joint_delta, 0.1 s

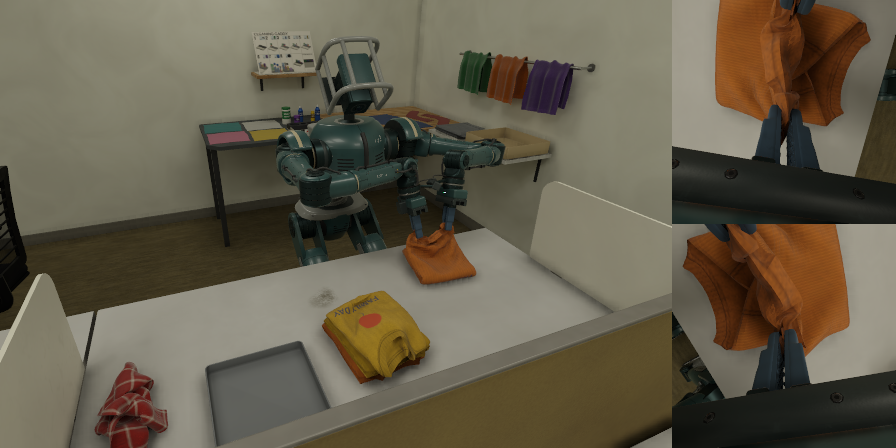R joints 93 11 -89 110 74 -87 20, 395 52 105, 31 11 -94, 94 -20 29, 4. L joints 80 56 -74 128 -98 83 -32, 402 158 110, 23 -22 -95, -94 19 -28, 8. Torso joints 260. Base. Camera 1271 -657 706, -80 39 -46, 44 90 0

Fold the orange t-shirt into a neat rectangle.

R488482459534431498556496 L455538482558414446522498 B500500500
